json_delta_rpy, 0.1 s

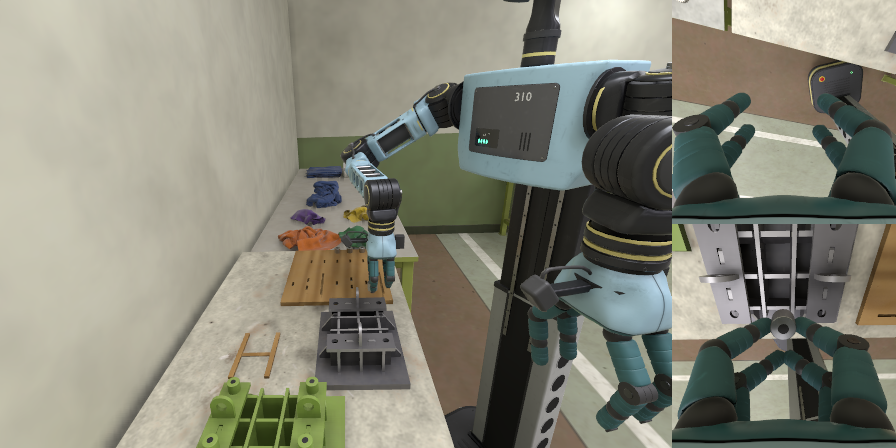R 372 -85 168, 0 0 -100, -44 -90 0, 18, tips 18 -17 130, 19 16 131, -19 6 127, -19 -6 127. L 422 379 311, 0 0 -100, -24 -97 0, 63, tips 19 39 131, 19 -40 131, -19 -40 131, -19 40 131. Base. Camera 757 512 583, -39 -85 -35, -90 43 -3

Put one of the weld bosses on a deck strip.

{"right": {"position": {"x": 3.0, "y": 17.0, "z": -9.3}, "grip": 0.02}, "left": {"position": {"x": 0.0, "y": 0.4, "z": -0.2}}}
